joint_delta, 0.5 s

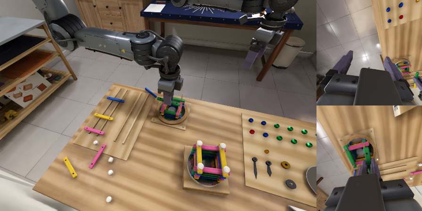R joints 8 -4 -24 84 -2 -94 4, 443 -57 128, -1 0 -100, 39 -92 0, 13. L joints 29 1 1 71 3 -100 -5, 594 270 220, 0 0 -100, 0 -100 0, 94. Torso joints 633. Base. Camera 705 -351 556, -48 44 -76, 70 71 -3

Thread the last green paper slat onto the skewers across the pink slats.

R512494496480484510480497 L500500501500500500500500 B500500500
